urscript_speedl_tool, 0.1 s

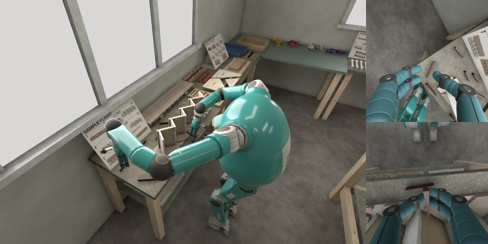R 71 998 1027, -14 99 3, -53 -5 -84, 3, tips 0 -11 144, 12 9 146, -12 9 146. L -300 812 640, 0 100 -1, -38 1 93, 22, tips 0 20 145, 12 -19 146, -12 -19 146. Base. Camera 1064, 0 65 76, 100 1 0

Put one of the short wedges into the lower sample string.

speedl(in_tool([-0.015, -0.006, 0.001, 0.10, -0.04, 0.75]), a=5) # right
rq_move(255) # right
set_thumb([0.000, 0.000, 0.000]) # right
set_index([0.000, 0.000, 0.000]) # right
set_middle([0.000, 0.000, 0.000]) # right
speedl(in_tool([0.000, 0.000, 0.000, 0.00, 0.00, 0.00]), a=5) # left
rq_move(210) # left
set_thumb([0.000, 0.000, 0.000]) # left
set_index([0.000, 0.000, 0.000]) # left
set_middle([0.000, 0.000, 0.000]) # left
set_base([0.000, 0.000, 0.00])
